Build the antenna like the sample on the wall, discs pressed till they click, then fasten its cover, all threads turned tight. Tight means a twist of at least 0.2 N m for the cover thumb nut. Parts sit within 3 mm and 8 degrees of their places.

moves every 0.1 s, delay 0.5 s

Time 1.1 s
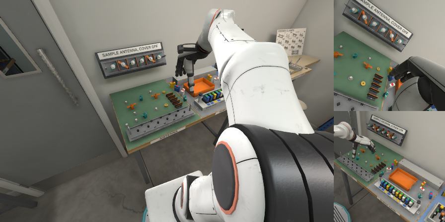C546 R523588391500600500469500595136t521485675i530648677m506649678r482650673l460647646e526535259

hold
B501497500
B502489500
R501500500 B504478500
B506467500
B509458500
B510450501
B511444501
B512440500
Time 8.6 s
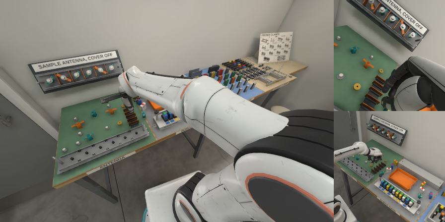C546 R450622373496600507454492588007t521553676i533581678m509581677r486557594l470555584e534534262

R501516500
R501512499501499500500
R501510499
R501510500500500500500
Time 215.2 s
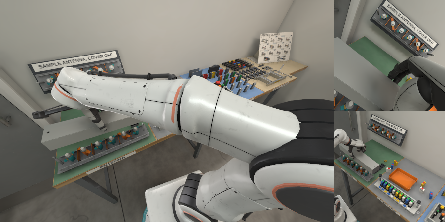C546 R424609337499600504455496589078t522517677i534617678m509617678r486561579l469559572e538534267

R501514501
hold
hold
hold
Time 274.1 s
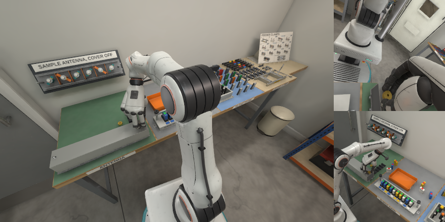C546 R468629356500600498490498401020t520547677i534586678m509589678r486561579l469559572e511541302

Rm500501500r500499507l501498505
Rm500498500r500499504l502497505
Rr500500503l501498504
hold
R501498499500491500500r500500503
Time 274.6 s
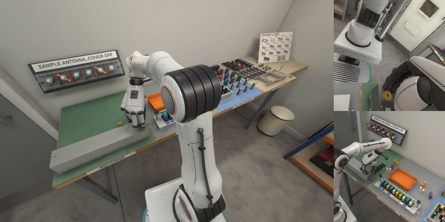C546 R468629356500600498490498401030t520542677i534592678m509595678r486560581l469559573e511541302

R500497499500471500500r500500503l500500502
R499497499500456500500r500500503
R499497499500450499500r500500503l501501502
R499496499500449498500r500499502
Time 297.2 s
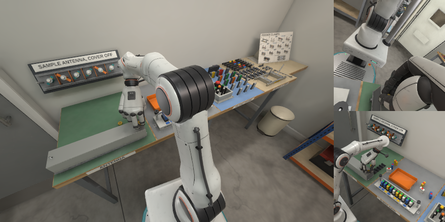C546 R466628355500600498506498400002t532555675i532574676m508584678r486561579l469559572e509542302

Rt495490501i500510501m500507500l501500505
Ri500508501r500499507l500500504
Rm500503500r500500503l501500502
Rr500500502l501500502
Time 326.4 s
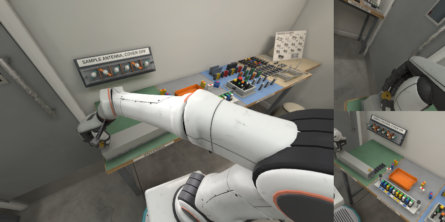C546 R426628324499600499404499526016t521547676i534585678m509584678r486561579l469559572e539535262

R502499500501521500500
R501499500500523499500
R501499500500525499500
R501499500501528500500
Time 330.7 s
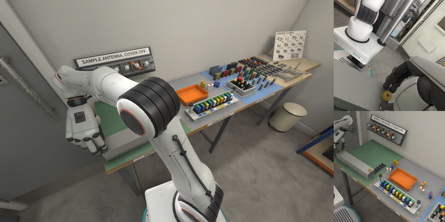C546 R426628325501600498537498407033t521539676i534593678m509595678r486557587l469556579e491545296

R500497498501454499500
R501497498501451499500
R501497498501449499500
R501497498501447499500
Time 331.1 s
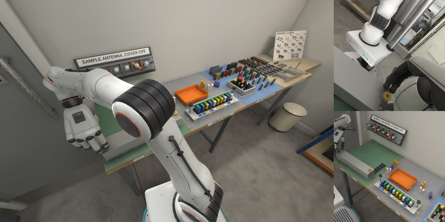C546 R426627325500600498566499425033t521539676i533594678m509594678r486557592l470555583e486547294

R501498499501448499500
R501499499501449499500
R502499499501448500500
R502498499501448501500
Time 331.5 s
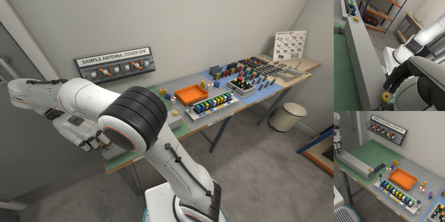C546 R425626324501600499598499478033t521539676i533594678m509594678r486557594l470555585e486546288

R502498498501449501500
R502499498501448501500
R502499499501449501500
R502499499501451501500
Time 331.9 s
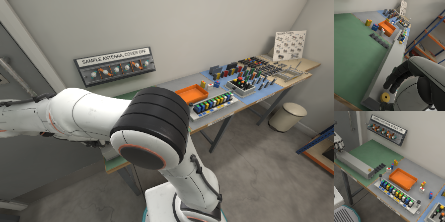C546 R426626324502600500584498554033t521539676i533594678m509594678r486557594l470555585e498539278

R502499499500454501500
R502499500500461502500
R502499500500466502500
R502499500500471502500
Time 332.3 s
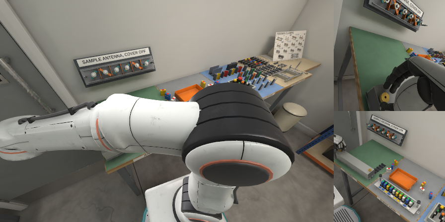C546 R426626324501600501510499600033t521539676i533594678m509594678r486557594l470555585e528534271

R502498501500476502500
R502498501500478501500
R501499501500480501500
R501499501500480501500
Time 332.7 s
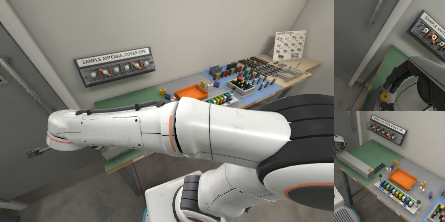C546 R426626324501600501453499588033t521539676i533594678m509594678r486557594l470555585e541535267

R501499501500481501500
R501499501499481501500
R501500501499480501500
R500500501499480501500
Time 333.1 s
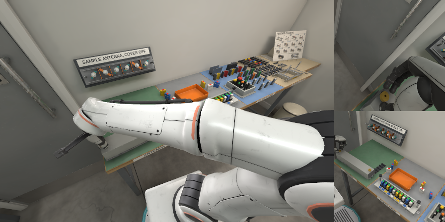C546 R426626324500600501420499560033t521539676i533594678m509594678r486557594l470555585e545536262

R500499501499478501500
R500499501499476501500
R501500501499473500500
R501500501499471500500
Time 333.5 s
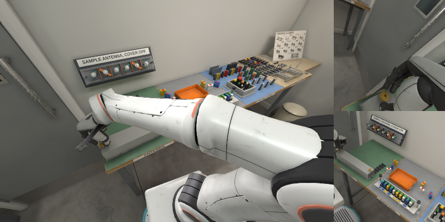C546 R426626324500600501407499537033t521539676i533594678m509594678r486557594l470555585e543536261

R501501501499467500500
R500502501499463500500
R500503502499459499500
R500503501499455499500
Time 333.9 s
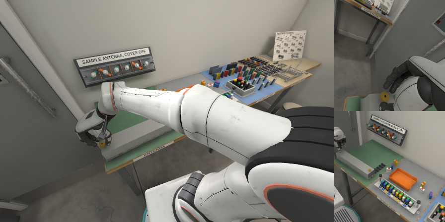C546 R426626324498600501400498503033t521539676i533594678m509594678r486557594l470555585e536535263

R500504501499452499500
R500504501499453498500
R500504500499460497500
R500502500499478498500
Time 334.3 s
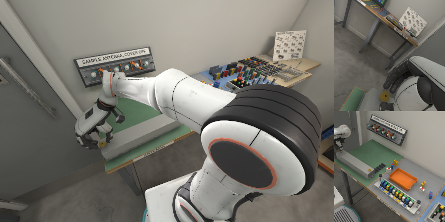C546 R426626324498600500415498447033t521539676i533594678m509594678r486557594l470555585e521534278

R501501500499493498500
hold
hold
R501499499t500503500i500496500m500497500
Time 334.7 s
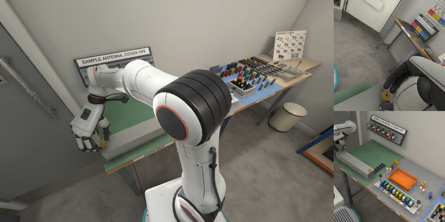C546 R426627325498600500463499407033t521539676i533594678m509594678r486557594l470555585e508538289

Ri500495500m500496500
Rt500503500i500495500m500496500
Rt500503500i500495500m500496500
Ri500495500m500496500
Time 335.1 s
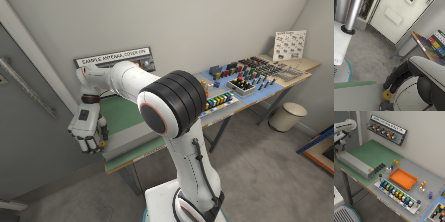C546 R426628325500600498482498402033t521539676i533594678m509594678r486557594l470555585e502540293

R501500499500503500500t500503500i500495500m500495500
R502500500500520500500t500503501i500500499m500501500
R503500501500539500500t500503501
R503499500500548501500t500501499i500497499m500498499
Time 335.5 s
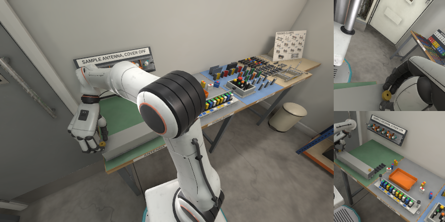C546 R426628325500600498482498402026t521542676i533589678m509590678r486557594l470555585e502540293

R502498499501549502500t500504498i499493499m500494499r500500497l501500497
R502498499501546502500t501508497i499492499m500493498r500500496l501501496
R502498500501543502500t501509497r500500496
R502498500502539502500r500500496l501501496
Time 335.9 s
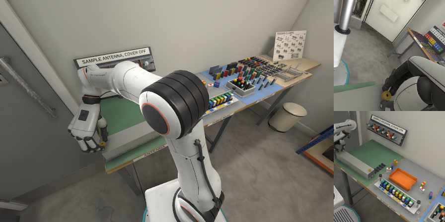C546 R426629324501600498461498408020t521546677i534586678m509588678r486557594l470555585e509538289

R502498500502534502500t501508498r500500496
R502498500502531501500r500501496l501501497
R502498500502528501500r500501496l500501497
R502498501501525501500r499501496l500501497
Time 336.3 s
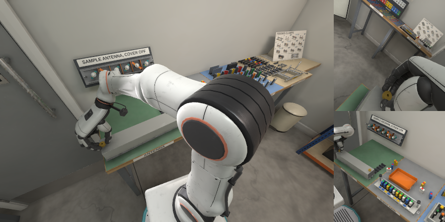C546 R426629324500600497410499456017t521547676i534584678m509586678r486557590l470556581e525534273

R502498501501522500500
R501498501501520500500i498493498r499501497l500501497
R501498500502520500500
R502498501502519500500
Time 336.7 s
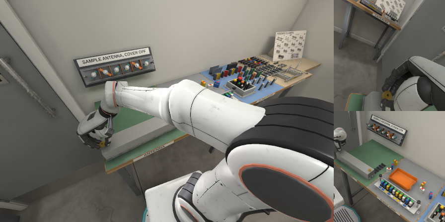C546 R426629324499600498400499500017t522547676i534584678m509586678r486557586l470557578e534534265

R502498501501518500500r500502498l500501499
R501498501501519500500
R501499500501520500500
R502499500500521500500
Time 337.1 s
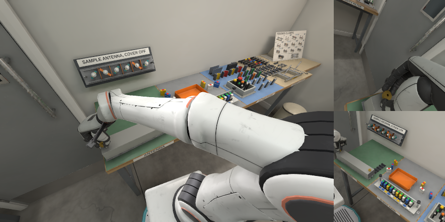C546 R426629324498600499408499538017t522547676i534584679m509586678r486558581l469559574e543536261

R502498501500523500500
R501499501500527499500
R501498501501530499500
R501498500501535499500
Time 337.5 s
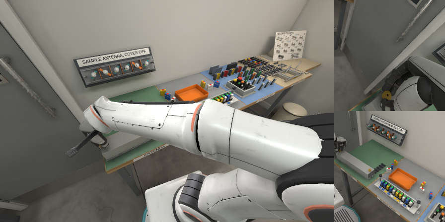C546 R426629324498600500423498563017t522547676i534585679m509586678r486560580l469560572e545536263

R501499501500542499500
R500499501500547499500
R500499501500550499500
R501499501499551499500
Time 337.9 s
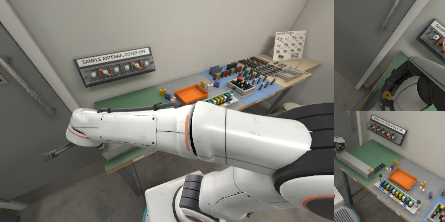C546 R426629324498600501452498588017t523547676i534585679m509585677r486560579l469560572e541535267

R501499501499551499500
R501499501499551499500t499509497m500498499r500501500
R501499501499552499500
R501499501498552499500
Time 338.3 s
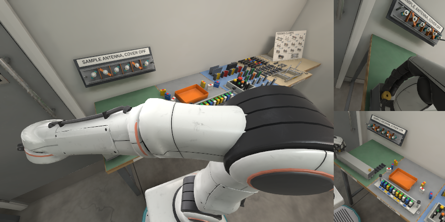C546 R426628324499600503516498599017t522546676i534584679m509585677r486560579l469560572e520534272

R501500501498552500500
R501500501498551500500
R501499501498551501500
R502499501498550501500
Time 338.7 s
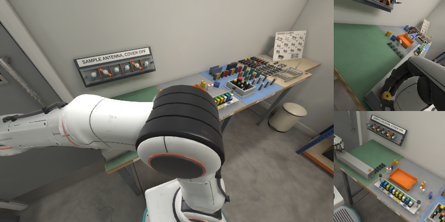C546 R426628324500600503575498566017t522546676i534583678m509585677r486560579l469560572e502538276

R502499501498548501500t502508498
R502499501498547501500
R502499501499544502500
R502499501499539502500
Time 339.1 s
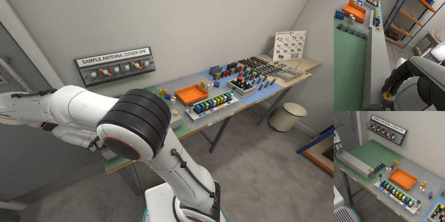C546 R426629324503600502598498482017t520546676i534583678m509585677r486561580l469560572e485547288

R502499501499523503500
R501499501500508503500
hold
Rt503506499m500498500
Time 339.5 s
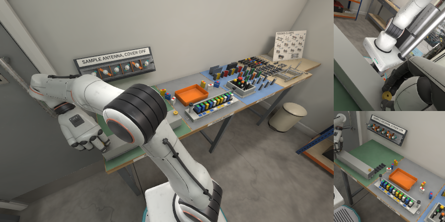C546 R426629324504600500568497427017t520546676i534583678m509585677r486561580l469560572e486548294

Rt502505499i499496498
R501499501t500501500i500499500m500499500
Rt499499500i500501500m500501500
Rt499498500
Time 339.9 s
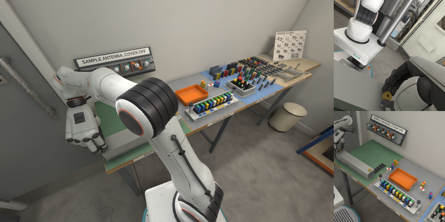C546 R426629324503600499536498407017t520546676i534583678m509586677r486561580l469560572e491546296

Rt500498500i500501500m500502500
Rt500497500i500502500m500502500
R501499500t500495500i499507500m500506500r500499502l500499502
Rt501497500i499510499m500506499l501497504
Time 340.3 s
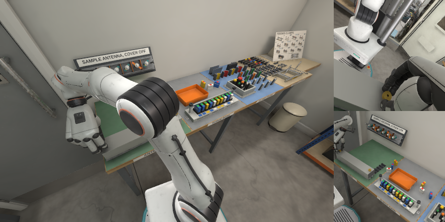C546 R426629324501600498536498407019t521545676i534585679m509586678r486561580l469560572e491546296

Ri500507499m500504500r500497509l501497508
Ri500502500r500498506l500499505
Rt500499500i500499500l500499503
Rr500500503l501500502
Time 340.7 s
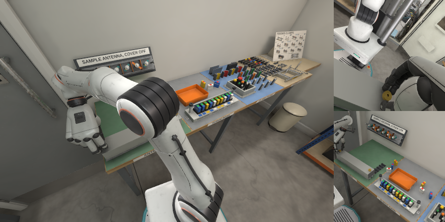C546 R426629325501600499536498407024t520543676i534587679m509589678r486561580l469560572e491546296

R501498499500496500500t500499501i500499500l501500502
R501497499500480500500r500500503l501500502
R500497499500464500500r500500503l500500502
R499497498500457499500r500500503l500500502
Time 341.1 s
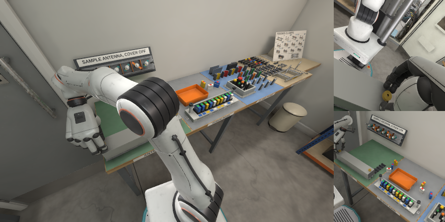C546 R426629325501600499536498407033t521540676i533594678m509594678r486558587l469557580e491546296

R500497498500456499500l500499502
R500497498501454499500r500499502l501499501
R501497498501451499500l501499501
R501497498501449499500
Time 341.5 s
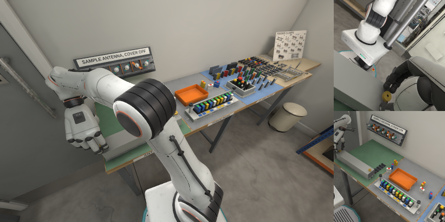C546 R426628325501600499562499421033t521539677i533593678m509594678r486558591l469556582e488547295

R501498499501448499500
R501498499502448499500
R501498499502448499500
R502498498501448500500
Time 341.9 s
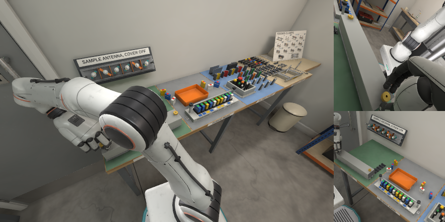C546 R425627324501600499598499480033t521539677i533593678m509594678r486557594l470555584e486546287

R502499499501448500500
R502499499501448500500
R502499498500448501500
R502498499500449501500
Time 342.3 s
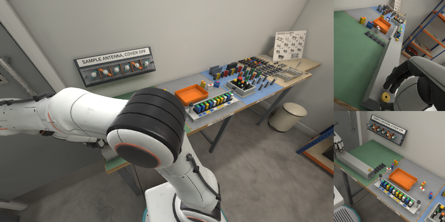C546 R425626324502600501583498556033t521539677i533593678m509594678r486557594l470555585e498539278

R502498499501450501500
R502499499501456502500
R503499500500463502500
R502499500500467502500
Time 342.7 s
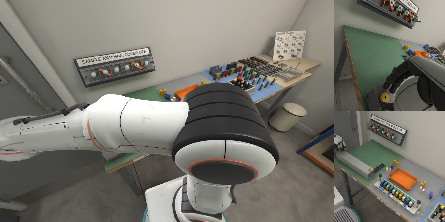C546 R426626324501600501518499598033t521539677i533593678m509594678r486557594l470555585e522534272

R501499500500472502500
R502499501500476501500
R502499501500478501500
R501499501500480502500
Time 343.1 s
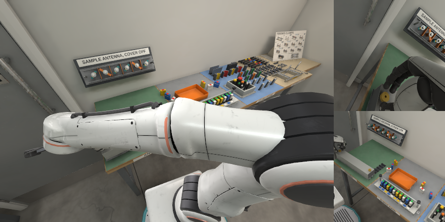C546 R426626324500600501452499588033t521539677i533593678m509594678r486557594l470555585e541535267

R501499501499481501500
R501499501499481501500
R501499501499481501500
R501499501499481501500
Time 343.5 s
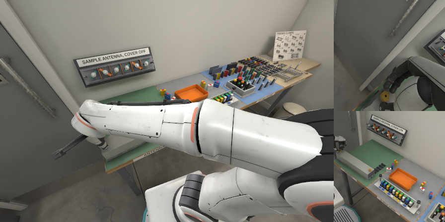C546 R426626324500600501422499563033t521539677i533593678m509594678r486557594l470555585e545536262

R501499501500480501500
R501500501500478501500
R500500501499476500500
R500499501499474500500
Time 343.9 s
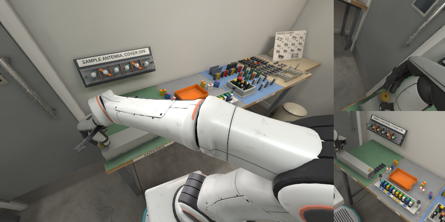C546 R426626324499600501407499537033t521539677i533593678m509594678r486557594l470555585e543536261

R501500501499471500500
R501501501499466500500
R500502502499462499500
R500503502499459499500
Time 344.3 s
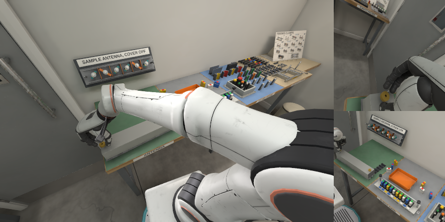C546 R426626324498600501400498504033t521539677i533593678m509594678r486557594l470555585e536535263

R500503501498455499500
R500504501498453498500
R500504501499452498500
R500503500499459498500
